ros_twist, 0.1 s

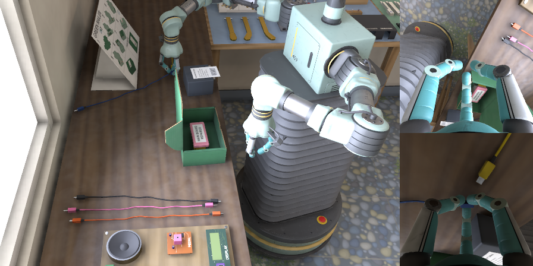R 493 -380 831, 0 0 -100, -97 26 0, 10, tips 0 -11 145, 10 4 144, -14 9 146. L 406 293 970, 0 0 -100, 76 64 0, 17, tips 0 17 147, 14 -8 147, -14 -8 146. Base. Camera 877 1083 1892, -25 -68 -69, -95 31 3

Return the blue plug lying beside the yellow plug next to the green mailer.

right_twist: {linear: {x: 0.000, y: -0.008, z: 0.049}, angular: {x: 0.00, y: 0.00, z: 0.00}}
right_gripper: {position: 0.000}
right_thumb: {thumb_x: 0.000, thumb_y: 0.000, thumb_z: 0.000}
right_index: {index_x: 0.000, index_y: 0.011, index_z: 0.011}
right_middle: {middle_x: 0.000, middle_y: 0.000, middle_z: 0.000}
left_twist: {linear: {x: 0.000, y: 0.000, z: 0.000}, angular: {x: 0.00, y: 0.00, z: 0.00}}
left_gripper: {position: 0.017}
left_thumb: {thumb_x: 0.000, thumb_y: 0.000, thumb_z: 0.000}
left_index: {index_x: 0.000, index_y: 0.000, index_z: 0.000}
left_middle: {middle_x: 0.000, middle_y: 0.000, middle_z: 0.000}
cmd_vel: {linear: {x: 0.000, y: 0.000}, angular: {z: 0.00}}
